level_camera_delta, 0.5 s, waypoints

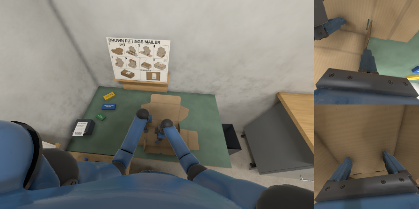R 5 898 328, -25 97 2, -8 0 -100, 85. L -77 818 423, 3 95 32, -100 0 9, 0. Base. Head 8 55. Camera 915, 0 82 57, 100 0 0

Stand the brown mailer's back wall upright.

R501508499500502500501 L496515461503500500500 B500500500 E500500
